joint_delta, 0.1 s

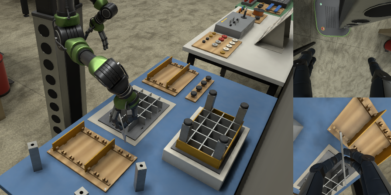R joints 35 -2 101 -146 87 -70, 429 -401 123, -5 -5 -100, -80 -60 7, 0, tips 0 -6 144, 12 9 146, -12 9 146. L joints 3 -62 122 -4 -106 -5, -49 223 78, -10 0 -99, -99 5 10, 126, tips 0 75 145, 12 -74 147, -12 -74 147. Torso joints 788. Base. Camera 727 -1098 822, -24 77 -60, 93 36 9

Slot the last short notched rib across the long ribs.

R463483519510557439500t500524485i500479489m500478489 L499500500501500501500 B500500500
